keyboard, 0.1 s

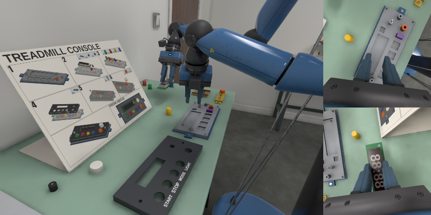R 26 229 798, -18 90 -40, -92 -1 40, 27. L 113 235 599, 8 93 37, 98 -1 -18, 28. Base. Camera 328, 1 41 91, 100 -2 0

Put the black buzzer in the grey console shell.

R> d10 s21 x6 L> a17 s16 k1 q3 z6
